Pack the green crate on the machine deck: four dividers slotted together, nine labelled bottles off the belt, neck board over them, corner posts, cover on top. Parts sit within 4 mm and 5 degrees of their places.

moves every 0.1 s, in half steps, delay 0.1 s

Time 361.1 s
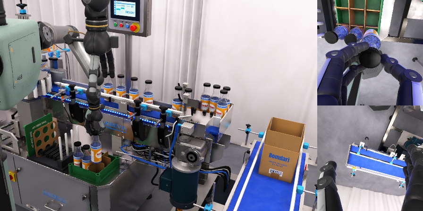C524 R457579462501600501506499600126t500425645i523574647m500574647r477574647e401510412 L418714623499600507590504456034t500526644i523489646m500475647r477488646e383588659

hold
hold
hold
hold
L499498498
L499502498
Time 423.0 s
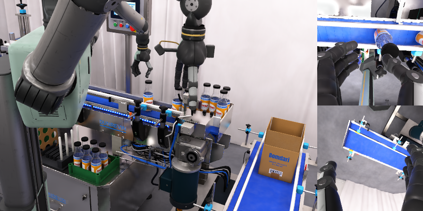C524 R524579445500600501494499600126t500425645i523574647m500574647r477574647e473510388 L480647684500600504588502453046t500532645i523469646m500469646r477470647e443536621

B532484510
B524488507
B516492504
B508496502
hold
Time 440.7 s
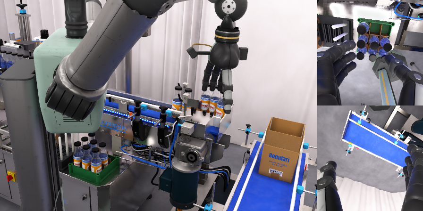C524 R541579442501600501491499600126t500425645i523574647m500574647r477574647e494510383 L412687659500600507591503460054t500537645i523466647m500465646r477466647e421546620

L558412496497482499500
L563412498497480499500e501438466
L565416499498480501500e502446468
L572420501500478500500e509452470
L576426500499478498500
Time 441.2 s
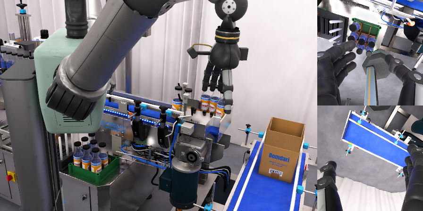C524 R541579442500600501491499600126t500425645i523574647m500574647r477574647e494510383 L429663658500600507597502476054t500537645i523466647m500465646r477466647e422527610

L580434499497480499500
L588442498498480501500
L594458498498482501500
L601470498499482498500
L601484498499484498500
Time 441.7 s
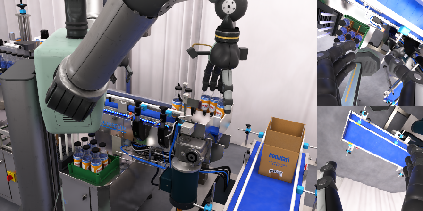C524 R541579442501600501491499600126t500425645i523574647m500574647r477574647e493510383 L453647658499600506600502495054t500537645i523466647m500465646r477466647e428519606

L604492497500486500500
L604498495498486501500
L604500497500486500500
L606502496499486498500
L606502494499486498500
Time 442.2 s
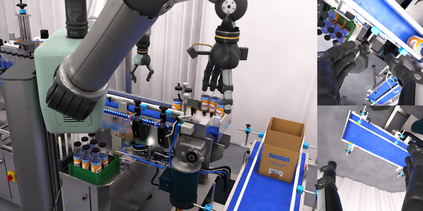C524 R541579442501600501491499600126t500425645i523574647m500574647r477574647e493510383 L482645658498600505600502510054t500537645i523466647m500465646r477466647e440525611

L604500495500486500500
L602500498500486500500
L604500497499486498500
L602500496501486497500
L596498496501488497500
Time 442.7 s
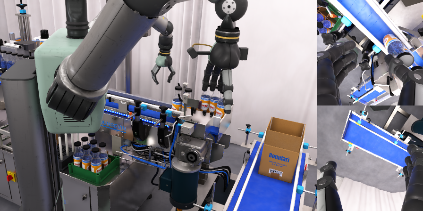C524 R541579442501600501491499600126t500425645i523574647m500574647r477574647e493510383 L511646658497600503597502523054t500537645i523466647m500465646r477466647e461534613

L583498496499490498500
L559498495500492500500
L535498497
L514498497501498497500
hold
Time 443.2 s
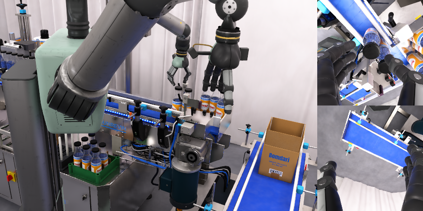C524 R542580442500600501491499600126t500425645i523574647m500574647r477574647e493510383 L531647658496600503595503531054t500537645i523466647m500465646r477466647e478541609

hold
hold
hold
hold
L499496496
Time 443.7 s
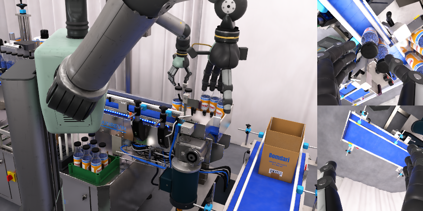C524 R541579442501600501491499600126t500425645i523574647m500574647r477574647e493510383 L532647658497600503595502532054t500537645i523466647m500465646r477466647e478541609

hold
L497496497
hold
hold
hold
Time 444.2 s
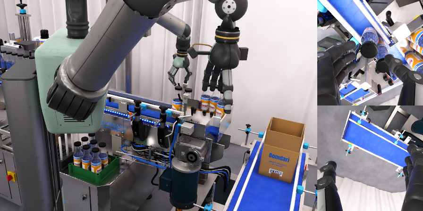C524 R541579442501600501491499600126t500425645i523574647m500574647r477574647e493510383 L532647658497600503595502532054t500537645i523466647m500465646r477466647e478541609

L499510496
L496522495
L497528497
L497528497
L497524497
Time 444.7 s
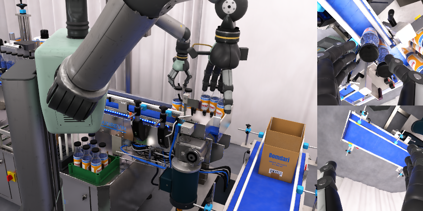C524 R541579442500600501491499600126t500425645i523574647m500574647r477574647e493510383 L532652658497600503595502532054t500537645i523466647m500465646r477466647e478543609

L497518497
L497508497
hold
hold
hold
hold
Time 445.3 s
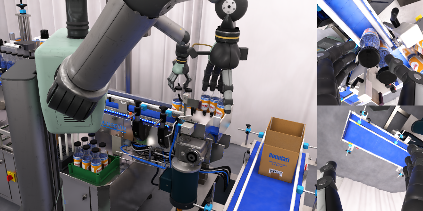C524 R541579442501600501491499600126t500425645i523574647m500574647r477574647e493510383 L532656657497600503595502532054t500537645i523466647m500465646r477466647e479545610

hold
Lt500497500i500504500m500503500r500504500
Lt500495500i500505500m500505500r500505500
Li500505500m500505500r500505500
Lt500495500i500505500m500505500r500505500
Lt500495500i500505500m500505500r500505500
Lt500495500i500505500m500505500r500505500
Lt500495500i500505500m500505500r500505500
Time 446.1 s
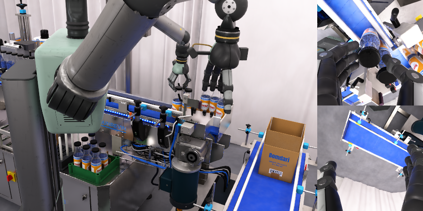C524 R541579442500600501491499600126t500425645i523574647m500574647r477574647e493510383 L532656657497600503595502532042t500531645i523472647m500471647r477472647e479545610

Lt500495500i500505500m500505500r500505500
Lt500501500i500505500m500499500r500505500
Lt500501500i500505500r500505500
Li500505500r500505500
Li500505500m500501500r500505500
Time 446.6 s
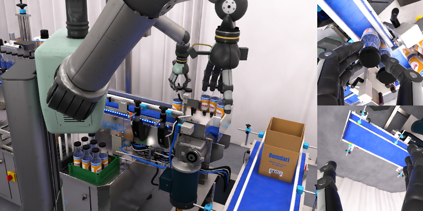C524 R541579442501600501491499600126t500425645i523574647m500574647r477574647e493510383 L532656657497600503595502532039t500529645i523480647m500472647r477480647e479545610

Li500505500r500505500
Li500505500r500505500
Li500505500r500505500
Li500501500r500505500
Lr500506500
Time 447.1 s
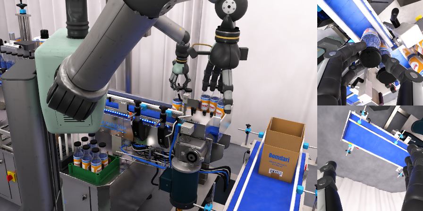C524 R541579442500600501491499600126t500425645i523574647m500574647r477574647e493510383 L532656657497600503595502532039t500530645i523486647m500473647r477487647e479545610

Lt500498499i500502499m500501499r500501499
Lt500489498i500507498m500506499r500504498
Lt500482494i500511496m500509497r500507496
Lt500482494m500509498r500508496
Lt500482494i500510496m500509497r500509496
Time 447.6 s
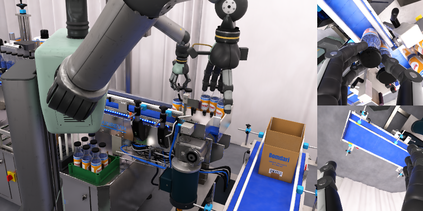C524 R541579442500600501491499600126t500425645i523574647m500574647r477574647e493510383 L532656657497600503595502532035t500528645i523487647m500475646r477489646e479545610

Lm500510498
Li500511496r500509497
Lt500482494
Lt500481494m500511497r500510496
L499486498
L499470498t500480494i500511496
L497444497
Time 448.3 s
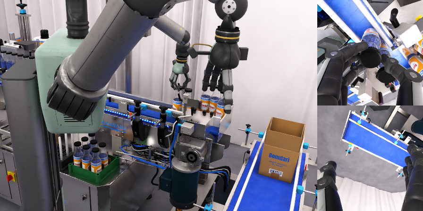C524 R541579442500600501491499600126t500425645i523574647m500574647r477574647e493510383 L532655658497600503595502532035t500527644i523487647m500475646r477489646e479545610

L496418495t500479492i500512495m500512496r500511495
L492412496498508501500t500477492i500514495m500514496r500512495
L483428499498520501500
L472450503499530503500i500513495
L465470508499534503500t500477491
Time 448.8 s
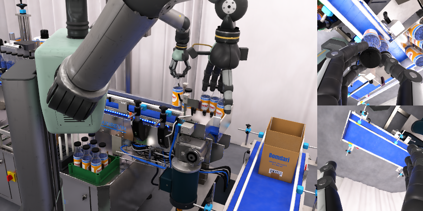C524 R541579441500600501491499600126t500425645i523574647m500574647r477574647e493510383 L530636658498600502598502522034t500527644i523488647m500475646r477490646e475534607

L447480511499534503500
L423482517499532503500
L404480521498526501500
L396480522498520501500
L394482523500516500500
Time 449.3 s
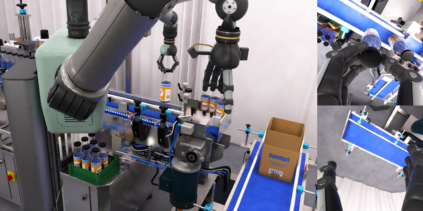C524 R541579442500600501491499600126t500425645i523574647m500574647r477574647e493510383 L511631663497600502600503493034t500527644i523488647m500475646r477489646e464527607

L394484523501516502500
L395484520501516502500
L396484518500516500500
L395486507500518500500
L392490494501520502500
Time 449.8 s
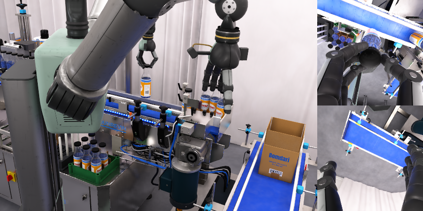C524 R541579442500600501491499600126t500425645i523574647m500574647r477574647e493510383 L482628669498600502597503478034t500527644i523488647m500475646r477489646e446520606

L393492481501522502500
L393494470500524500500
L397506469500522500500
L400522472501516502500
L408542476499510503500
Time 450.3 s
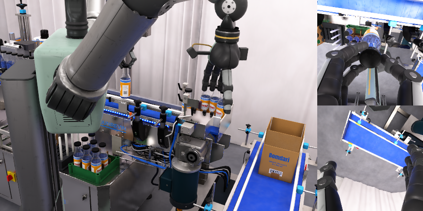C524 R541579441500600501491499600126t500425645i523574647m500574647r477574647e493510383 L454629663498600503591503458034t500527644i523488647m500475646r477489646e431512600

L415558478
L424570481500502500500
L430578485
L439584487e473546534
L450590489
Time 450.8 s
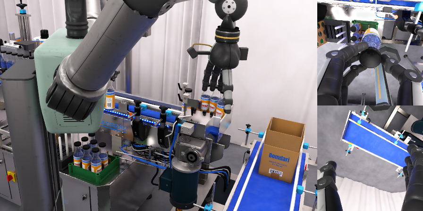C524 R541579442500600501491499600126t500425645i523574647m500574647r477574647e494510383 L432648659497600503589504455034t500527644i523488647m500475646r477489646e422517603

L461594492
L468598492
L472600492
L473598494
L473598496
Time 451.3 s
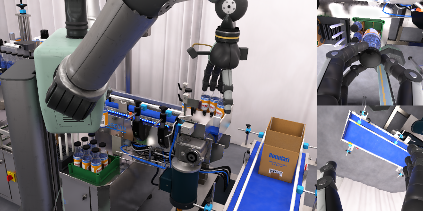C524 R541579442500600501491499600126t500425645i523574647m500574647r477574647e494510383 L423675657497600503589504455034t500527644i523488647m500475646r477489646e419535614

L475600500
L482598504
L492596509503500503500
L503588508504500507500
L510576499508500510500
